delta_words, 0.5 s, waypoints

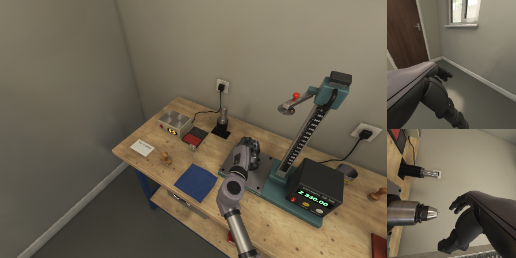R 245 578 450, 84 30 45, -31 -43 85, 76, tips 15 1 124, 25 92 125, 5 92 126, -11 40 66, -27 38 59. L -325 849 -113, -37 82 44, 83 7 56, 96, tips 15 12 123, 26 -105 124, 5 -106 125, -16 -106 122, -40 -102 103. Base. Head -16 45. Camera 1714, 0 70 71, 100 0 0

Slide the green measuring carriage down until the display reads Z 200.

R right 22 up 63 near 45 tipaway 20 cw 11 tipleft 23 close 1t500500500i500500500m500500500r500500500l500500499 L right 0 B500500500
